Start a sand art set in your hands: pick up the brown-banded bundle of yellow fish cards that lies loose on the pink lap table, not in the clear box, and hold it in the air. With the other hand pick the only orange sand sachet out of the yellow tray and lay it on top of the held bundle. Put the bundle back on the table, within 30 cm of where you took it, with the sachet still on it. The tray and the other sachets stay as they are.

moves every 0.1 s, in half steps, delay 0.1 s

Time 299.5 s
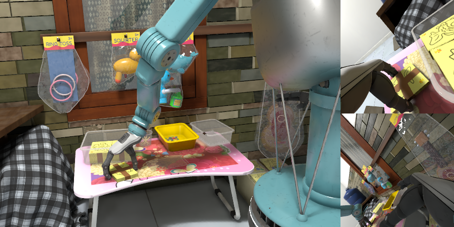C517 R607585567406503466466495594096t515488623i521606624m504606625e696534532 L455629522500600500586500552083t516502624i521404626m504403625e491524493

L503504501t499494500i500504500
Lt500494500i500504500
Lt500499500i500499500m500505500
hold
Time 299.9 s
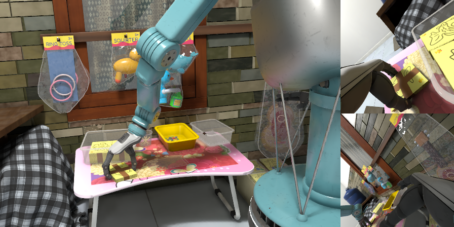C517 R607585567406503466466495594096t515488623i521606624m504606625e696534532 L455628522500600499586501552076t515497624i521407625m504405625e491524493

Lm500505500
Lm500505500
Lt500492500i500504500m500503500
Lt500485500i500509501m500505501
Lt501479499i500512500m500507500
Li500512501
Lt501481499i499513501m500509500
hold
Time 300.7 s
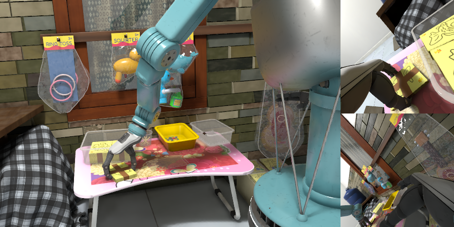C517 R607585567406503466466495594096t515488623i521606624m504606625e696534532 L455629522500600500586500552072t515494624i521407626m504406625e491524493

Lt501481499
hold
Rt500502501i500498501m500497500
R494502496495500498500t500508501i500492501m500492500 L504500500
R486504494489500496500t500511501i500489501m500488500 L504492500e489488496
R477506489482502496500t500512500i500487500m500488500 L510476502502504499500
R466508486472504494500t500512500i500489500m500488500 L515456504500510500500
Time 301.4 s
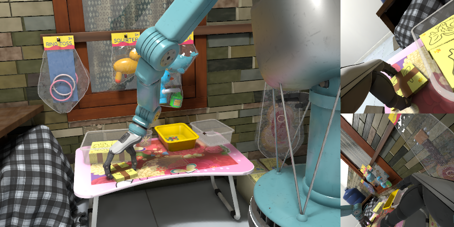C517 R606586566406503466466499594088t515495624i521598626m504599625e696534532 L455628523501600500586500551072t515494624i521408626m504407625e491523493

R456512480464504491500t500512500i500489500m500488500 L531438504500518500500
R451512478461504488500t500514500i500488500m500488500 L544428507500526500500
R448512477458504488500t500513500i500489500m500488500 L555432508500534500500
R448512477458504488500t500511500i500488500m500488500 L564444511500540500500
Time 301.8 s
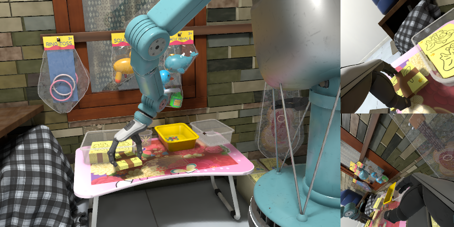C517 R597588562405500468469523592059t515510624i521583626m504584625e694534531 L461616524500600500592500540072t515494624i521408626m504407625e484514485

R448514477458504488500t500509500i500493500m500489500 L569460512499546498500
R448514477459504489500t500503500i500494500m500495500 L572472513499552498500
R448512477459504489500t500502500i500496500m500497500 L573482512502554499500e494486492
R448512477458504488500t500499500i500499500 L575484511502554499500
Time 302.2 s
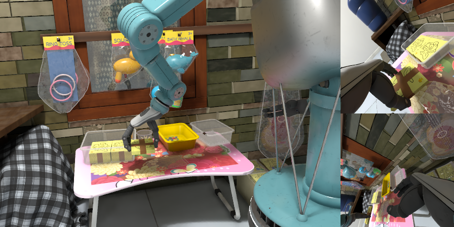C517 R586590558404498471475553581035t515521624i521572626m504571625e691536532 L476606526500600500600500508072t515494624i521408626m504407625e481507481

R448512477458504488500t500507499i500495499m500496499 L573484512500554500500
R448512477459504489500t500501500i500499500m500499500 L575486511500554500500
R448512477458504488500t500505499i500496499m500498499 L575486511500554500500
R448512477458502488500t500499500i500502500m500501500 L576486513501554497500
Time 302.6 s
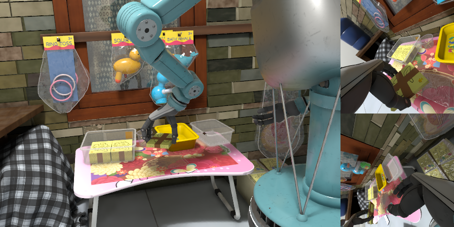C517 R575593553403497475482577561029t515525624i521568625m504568625e685539535 L492603528500600500595500468072t515494624i521408626m504407625e481506479

R448512477459502489500 L574484514501554497500
R449514479459504489500t500499501 L573484512500554500500
R448512477458504488500 L575484511500554500500e500502504
R448512477458504488500 L573486512500552500500e499502507
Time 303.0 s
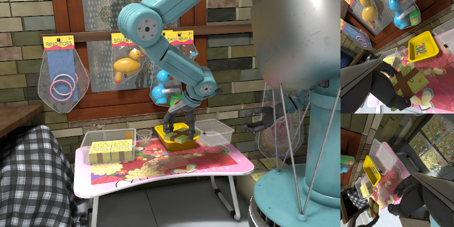C517 R563596548402498478490594534030t515524624i521569625m504569625e676542540 L508600531500600500574500433072t515494624i521408626m504407625e482507478

R454512480463504489500 L564486512502548499500
R461508484469502491500 L555488508501542497500
R471506488477500494500 L541492506499530498500
R483504493485500496500 L525494505500518500500
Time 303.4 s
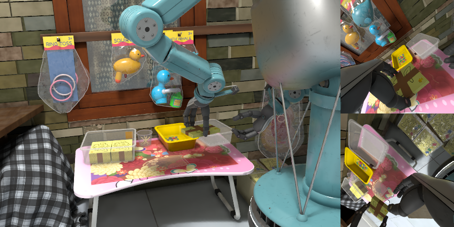C517 R554598544402499481498600507030t515524625i521570625m504569625e666543545 L522597533500600500546500411072t515494624i521408626m504407625e482507479

R492502497
R497500499499500498500
L500500500
hold
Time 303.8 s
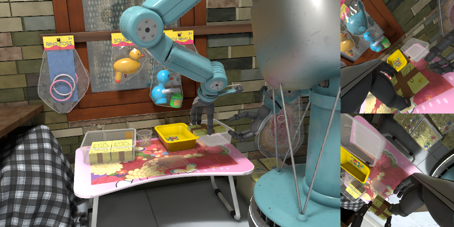C517 R551599543402500481500600500030t515524625i521570625m504569625e663543547 L525596534500600500539500408072t515494624i521408626m504407625e482508479

hold
R495500498
R486498498
R472498494
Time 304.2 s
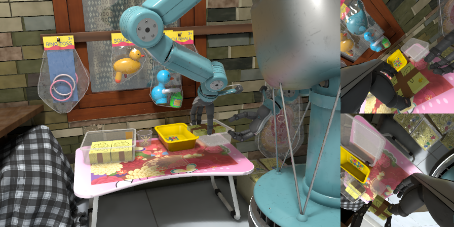C517 R550599542402500481500600500030t515524625i521570625m504569625e663543546 L525596534500600500539500408072t515494624i521408626m504407625e482508479

R462498492t500502500i500499501m500498501
R457498490t500504499i500499500m500500501
R455498491t501510498i500495499m500498499
R460498491t500501500i500498500m500499500
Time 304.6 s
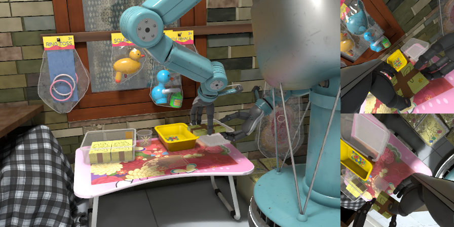C517 R542598541402500481500600500027t515527624i521569625m504568626e656544544 L525596534500600500539500408072t515494624i521408626m504407625e482508479

R467500492
R478500496t499495501
R487500497
R495500498t500499500 Lt500480499i500512500m501508500
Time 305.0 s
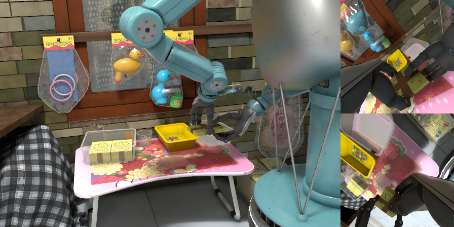C517 R536598539402500481500600500026t515527624i521567626m504567626e649543542 L525596534500600500539500408072t515494624i521408626m504407625e482508479

hold
R500500500
Rt500503500i500496500m500496500
Rt500505500i500494500m500494500
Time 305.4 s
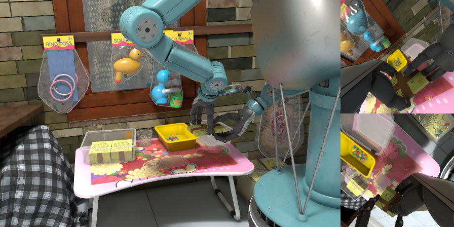C517 R536598539402500481500600500026t515526624i521567626m504567626e648543542 L525596534500600500539500408072t515494624i521408626m504407625e482508479

Rt500505500i500494500
Rt500505500i500494500m500494500
Rt500504500i500494500m500494500
Rt500504500i500494500m500494500
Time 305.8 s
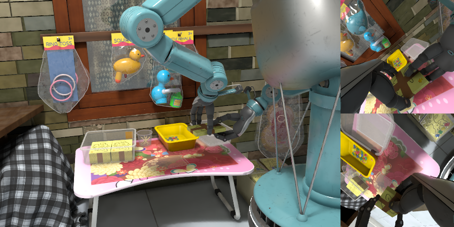C517 R536598539402500481500600500013t515532624i521560626m504560626e648543542 L525596534500600500539500408072t515494624i521408626m504407625e482508479

Ri500493500m500494500
Rt500505498i500496498m500498498
Rt501513495i499493496m500497497
Rt502521492i499490494m500495496
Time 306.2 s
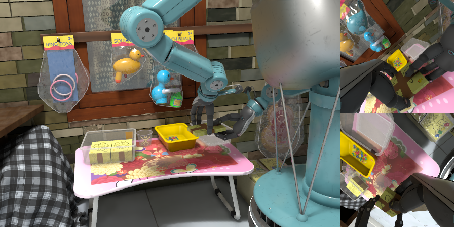C517 R536598539402500481500600500009t515532625i521556626m504557626e648543542 L525596534501600500539500408072t514494624i521408626m504407625e482508479

Ri499488495
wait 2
Lt501490500i500506500m500504500
Lt499500500i500501500m500501500
Lt500501500i500499500m500499500
Lt500501500i500498500m500498500
Lt500501500i500498500m500497500
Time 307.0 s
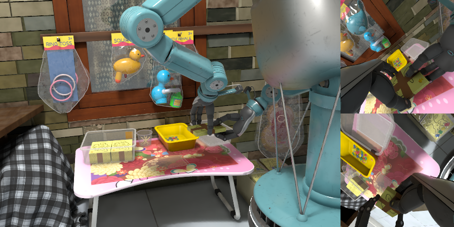C517 R536598539402500481500600500007t515535624i521557625m504557625e648543542 L525596534500600500539500408075t515497624i521407625m504406625e482508479

Lt500502500i500497500m500497500
Lt500504500i500496500m500497500
Lt500503500i500499500m500499500
Lt500504500i500501500m500501500
hold
L502496499
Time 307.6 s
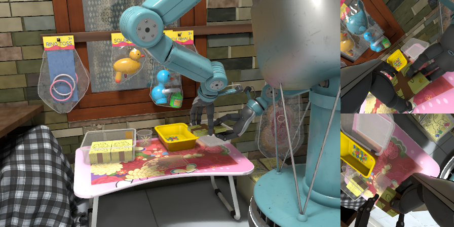C517 R536598539402500481500600500007t515535624i521557625m504557625e648543542 L525596534500600500539500408083t515501624i521404625m504403625e482508479

L502488499
L500476500
L497466499
L500466500
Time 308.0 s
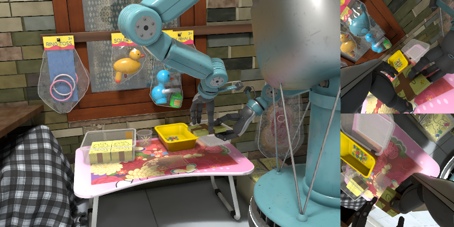C517 R536598539402500481500600500007t515535624i521557625m504557625e648543542 L525592534500600500539500408083t514503624i521404625m504404625e481507479

L500472500t501500500
L500482500
L500492500
hold
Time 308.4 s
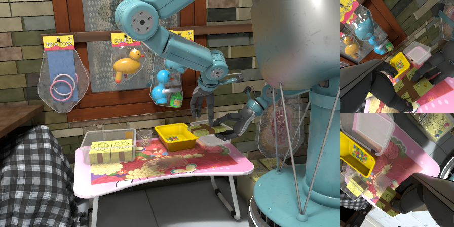C517 R536598539402500481500600500007t515535624i521557625m504557625e648543542 L525587534501600500539500408083t515503624i521404625m504404625e479503479

hold
Li499499500m500501500
Lt500502500i498497500m500514498
Lt500506500i496493500m500539482
Lt500508499i495492499m501546464
Lt500507499m502535454
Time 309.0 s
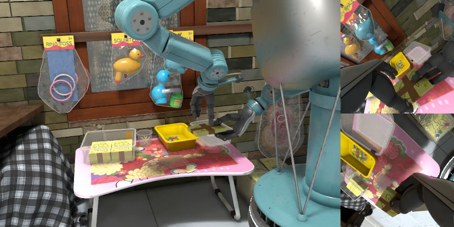C517 R536598539402500481500600500007t515535624i521557625m504557625e648543542 L525587534500600500539500408079t515505624i519400625m504421621e479503479

Lt500504499i498497499
hold
Lm500501495
hold
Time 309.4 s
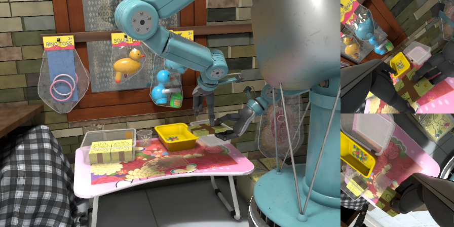C517 R536598539402500481500600500007t515535624i521557625m504557625e648543542 L525587534500600500539500408072t515512623i516395624m506456576e479503479

L498500505502502499500t500495501i499506501
L495498516505502502500t500489502i499511502
L489498532512502505500t500492501i500508501
L483498551517504507500t500494500i500505500
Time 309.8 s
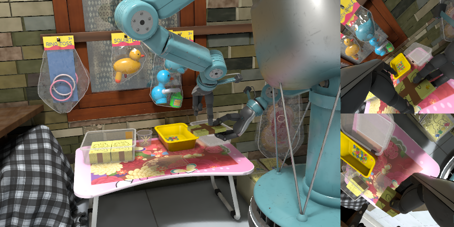C517 R536598539402500481500600500007t515535624i521557625m504557625e648543542 L525587536500600503538503408061t515505625i515402625m506456575e479503479

L477498570524506508500t500501500i500501500e502514517
L473498583530506510500t500495501i500507501m500500499e504520521
L471504589528506511500t500498500i500501500e507524523
L471514589520506508500t500494501i500506501
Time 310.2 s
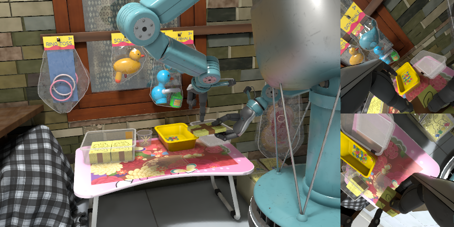C517 R536598539402500481500600500007t515535624i521557625m504557625e648544542 L519587553493598521533522408054t515501625i515408626m506456574e480506482

L473530583511506504500t500489501i500511501m500500497
L476550577500506500500t500501499i500498499m500500501
L476562573490506498500t500504499i500494499
L477570570485506496500m500500502
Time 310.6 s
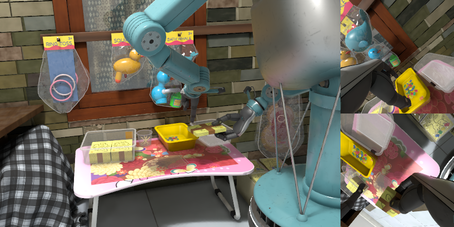C517 R536598539402500481500600500007t515535624i521557625m504557625e648543542 L514595570492596526529527408046t515496625i515412626m506456573e483513489

L477568565484506495500
L481562559486504494500e517524565
L485548546489502496500
L490532530492502497500
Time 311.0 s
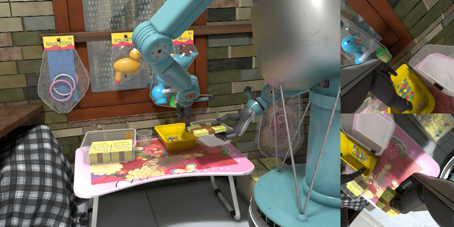C517 R536598539402500481500600500007t515535624i521557625m504557625e648543542 L509609583497599516526516405054t515500625i515406625m506456574e487520501

L496516515
L499506507
hold
hold
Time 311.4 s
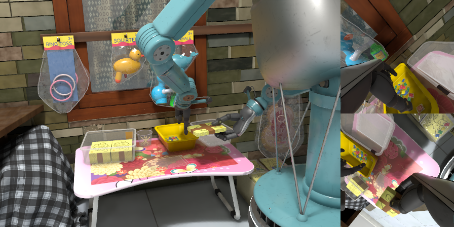C517 R536598539402500481500600500007t515535624i521557625m504557625e648543542 L508612587498599513526513404054t515500625i515406625m506456574e489522507

hold
L498506496498500501500
L498516496
L497532495
L497542495501500502500
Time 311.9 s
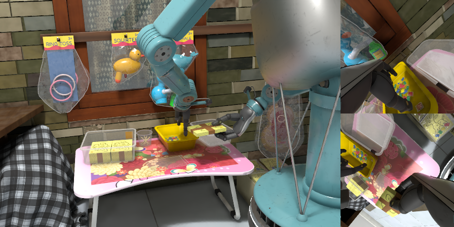C517 R536598539402500481500600500007t515535624i521557625m504557625e648543542 L508615586497599512525513404054t515500625i515406625m506456574e490522507

L498548492
L499544494
L500534496
L500520500t500499500i500501500
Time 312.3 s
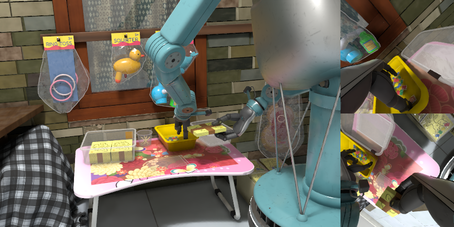C517 R536598539402500481500600500007t515535624i521557625m504557625e648543542 L507624585497599513525513404054t515500625i515406625m506456574e496528507

L501510506t500496500i500504500m500500499
L503504514t500499500i500502500m500501500
L505502522t500498500i500503500
L506500526t500493500i500508500m500500498
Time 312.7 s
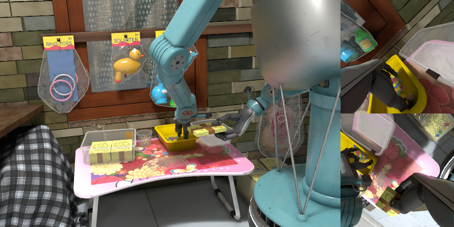C517 R536598539402500481500600500007t515535624i521557625m504557625e648543542 L508626587497599513525513404051t515498625i515409625m506457574e499530509

L506500526t500486500i500513500m500500497
L504502521m500500497
L503500514t500504499i500494499m500500502
L503500510
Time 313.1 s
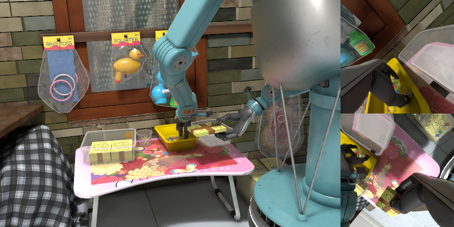C517 R536598539402500481500600500007t515535624i521557625m504557625e648543542 L509626592497599513525513404033t515487625i515421625m506457571e501530513

L501498502
L503496496t500504500i500497500e490492503
L502494490497500499500e486490498
L502494490496500497500t500500499i500503496e486492494
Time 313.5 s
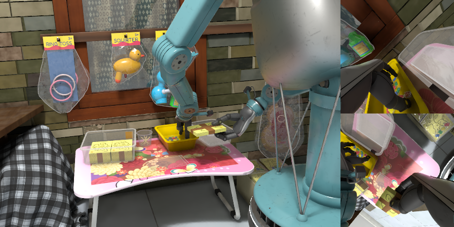C517 R536598539402500481500600500007t515535624i521557625m504557625e648543542 L509626592496599512525513404048t515496624i515410625m506457574e500530514

L504496487497500495500t500495494i500509487e488494495
L503500487497500495500t501489485i501511483e489492496
L502502490495500494500t501489484i501510487e493494499
L502504490495500494500t501489488i501509494e494496501
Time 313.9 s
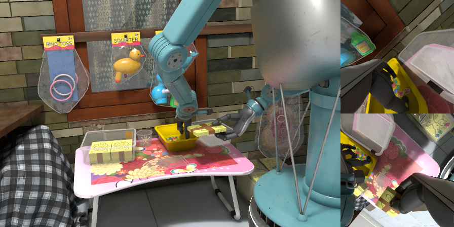C517 R536598539402500481500600500007t515535624i521557625m504557625e648544542 L510625589500600510526510404034t516488615i516422610m506457574e498528513

L502504490495500494500t501489495i501510499
L502504490495500494500t501490498i501505500
L502504490495500494500t500497499i501505500
L500502491496500493500
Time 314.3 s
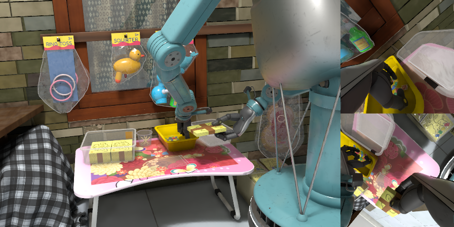C517 R536598539402500481500600500007t515535624i521557625m504557625e648544542 L511626587504600506526504404017t517476607i517431608m506457574e496527513

L503502492496502493500t500501500i500502500
L503504492495500494500t500498500
hold
L501502497499500498500t500500499i500502500
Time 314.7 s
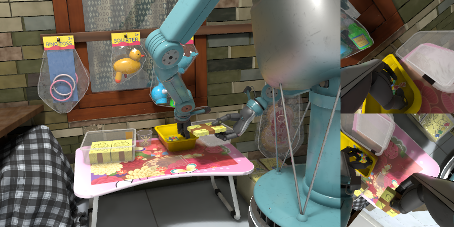C517 R536598539402500481500600500007t515535624i521557625m504557625e648544542 L511627585509600503526500404015t517475606i517433608m506457574e495526514

L499500498t500498499i500504498m500500498
Rt501518494i499487495 Lt500499500i500501500m501500500
Lt500496500i500503499m500500499
Lt501499501i500498501m500500501
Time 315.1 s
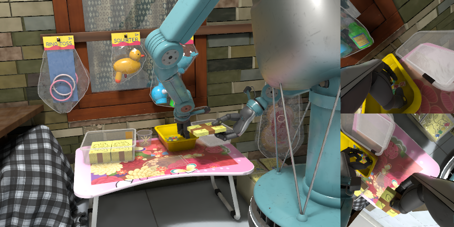C517 R536598539402500481500600500007t515535624i521557625m504557625e648544542 L511627585510600503526500403012t517473606i518435607m507457573e495526514

hold
hold
L501504502500502500500t500501500
L500510504500506500500
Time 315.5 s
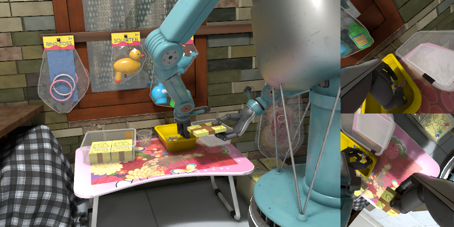C517 R536598539402500481500600500007t515535624i520557625m504557625e648544542 L511627585510600503526500403012t518472606i518434608m506457574e495526514

L499516507500510500500
L499518507499510498500
L498518505499508498500
L500518504500506500500
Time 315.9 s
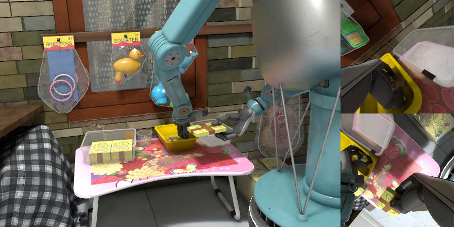C517 R536598539402500481500600500007t515535624i520557625m504557625e648544542 L511630586510599501520499402013t518473606i518433608m506457574e497527516

L501512502
L500506500
hold
L500502500
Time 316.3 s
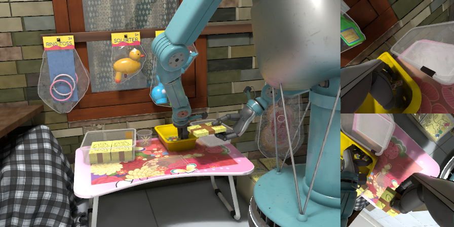C517 R536598539402500481500600500007t515535624i520557625m504557625e648544542 L511632586510599501518500402013t518473606i518434608m506457574e500529517

Lt500497500i500503500
Lt500495500i500505500
hold
Li500505500
Lt500498500i501505500
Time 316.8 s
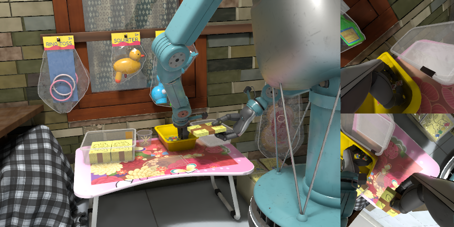C517 R536598539402500481500600500007t515535624i520557625m504557625e648544542 L511632586510599501518500402007t518469606i518438607m506457574e500529517

Lt500498500
Lt500498500i501504500
hold
Lt500500499i500501499m500500499
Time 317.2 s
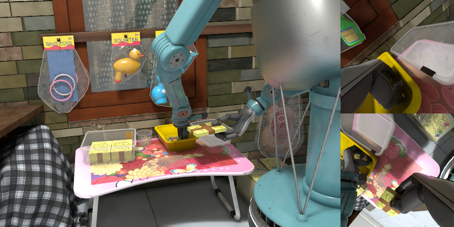C517 R536598539402500481500600500007t515535624i520557625m504557625e648544542 L511632586510599501518500402003t518467606i519442608m506457574e500529517

Lt500498498i500502498m500500497
Lt500498499
Lt500497499i500503499m500500497
Lm500500497
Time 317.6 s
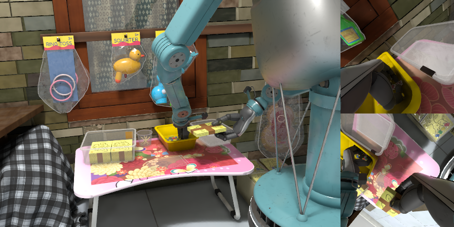C517 R536598539402500481500600500007t515535624i520557625m504557625e648544542 L511633586510599501518500402002t518466605i519442607m506457571e500529517

Lm500500497
Lm500500497
Lm500500497
L500500500
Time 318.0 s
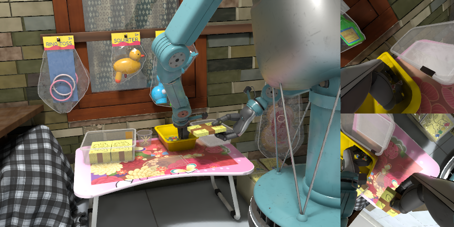C517 R536598539402500481500600500007t515535624i520557625m504557625e648544542 L511632586510599501518500402002t518466606i518442607m506457568e500529517

L500496500m500499498
L500486500
L498474501t500498499i501504498m500499498
L499460503
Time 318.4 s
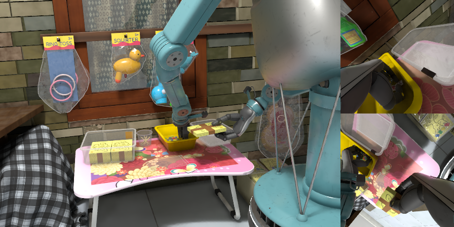C517 R536598539402500481500600500007t515535624i520557625m504557625e648544542 L511630586510599501518500402002t518466606i518442607m506456565e498528517

L501446502
L502432495503500501500
L504424485507498501500e452458466
L508420471513494504500
